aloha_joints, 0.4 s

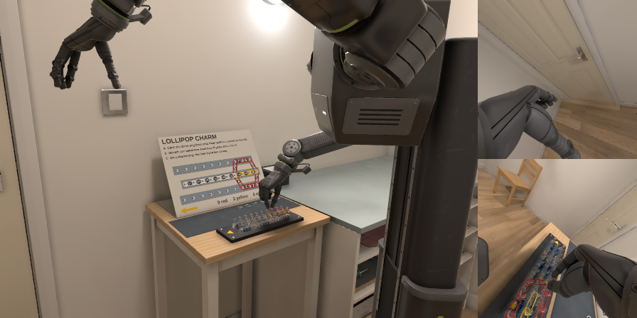R joints -57 32 26 116 84 -45 -67, 211 -359 63, 5 5 -100, 80 60 7, 0, tips 13 30 105, 14 49 106, 6 36 63, -8 34 55, -18 33 50. L joints 123 28 -112 98 83 -67 72, 568 71 461, 0 0 -100, -100 0 0, 81, tips 13 10 103, 18 -89 104, 3 -89 105, -11 -90 102, -24 -88 86. Torso joints 859. Base. Camera 238 682 466, 7 -97 -23, -100 -8 1
[2.154, 0.485, -1.957, 1.712, 1.450, -1.170, 1.262, 1.00, 0.013, 0.010, 0.103, 0.018, -0.089, 0.104, 0.003, -0.089, 0.105, -0.011, -0.090, 0.102, -0.024, -0.088, 0.086, -0.997, 0.562, 0.460, 2.016, 1.458, -0.777, -1.177, 0.00, 0.013, 0.030, 0.105, 0.014, 0.049, 0.106, 0.006, 0.036, 0.063, -0.008, 0.034, 0.055, -0.018, 0.033, 0.050, 0.859, 0.000, 0.000, 0.000]

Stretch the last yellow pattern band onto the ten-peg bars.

[2.155, 0.485, -1.956, 1.712, 1.450, -1.171, 1.262, 1.00, 0.013, 0.010, 0.103, 0.018, -0.089, 0.104, 0.003, -0.089, 0.105, -0.011, -0.090, 0.102, -0.024, -0.088, 0.086, -0.960, 0.642, 0.438, 1.946, 1.596, -0.892, -1.419, 0.00, 0.013, 0.030, 0.105, 0.014, 0.049, 0.106, 0.006, 0.036, 0.063, -0.008, 0.034, 0.054, -0.017, 0.033, 0.049, 0.859, 0.000, 0.000, 0.000]
